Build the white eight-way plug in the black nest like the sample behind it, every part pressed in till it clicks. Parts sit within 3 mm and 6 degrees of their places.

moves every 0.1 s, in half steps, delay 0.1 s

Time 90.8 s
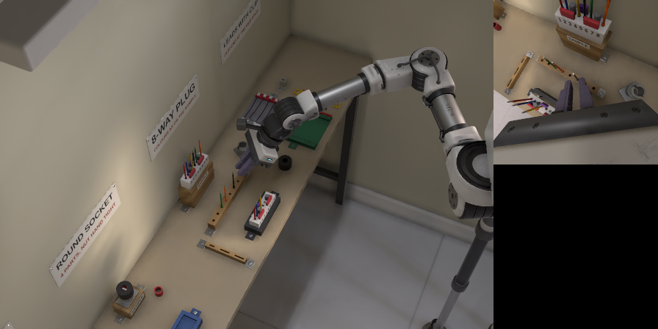C552 R484858529443581486478501597013e604798558

hold
hold
R491512496
R482524494
R480528493
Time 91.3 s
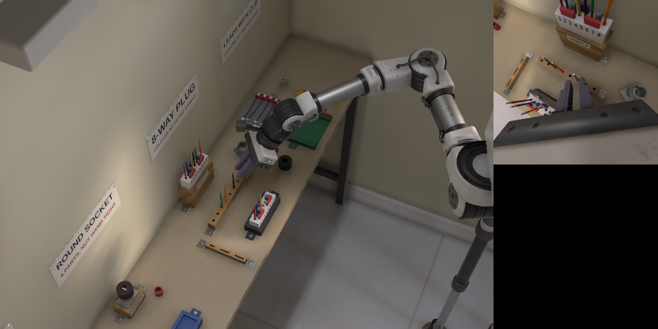C552 R482861528443581486478501597013e602799557

R485522497
hold
R497504500
hold
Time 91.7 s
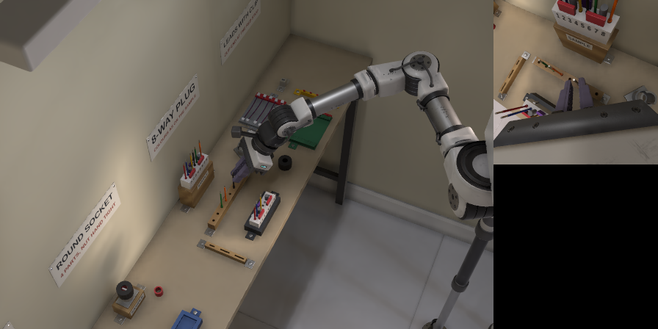C552 R480864528443581486478501597013e600801557

R498500499499500502487
hold
hold
hold
hold
